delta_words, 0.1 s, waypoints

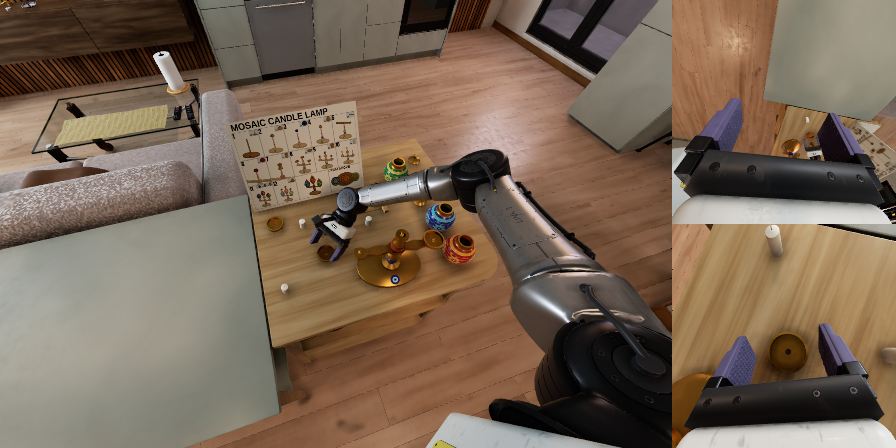R -34 700 360, -48 71 -52, -73 0 68, 78. L -405 304 -81, 0 100 0, -35 0 94, 94. Base. Camera 749, 0 84 54, 100 0 0

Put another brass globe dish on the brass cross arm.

R down 24 near 1 tipaway 0 L away 1 tipaway 0 B500500500
